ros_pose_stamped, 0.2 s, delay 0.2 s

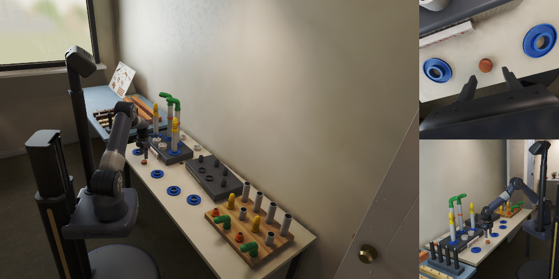R 155 545 76, 0 -1 -100, 51 -86 1, 59. Base. Camera 362 -995 1085, 13 86 -49, 99 -10 8
pose: {position: {x: 0.1553, y: 0.5454, z: 0.0763}, orientation: {x: 0.964, y: 0.267, z: -0.002, w: 0.006}}
gripper: {position: 0.0593}
base: {forward: 0.0000, left: 0.0000, turn_left: 0.000}

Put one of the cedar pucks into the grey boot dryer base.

pose: {position: {x: 0.1544, y: 0.5507, z: 0.0710}, orientation: {x: 0.963, y: 0.268, z: -0.002, w: 0.003}}
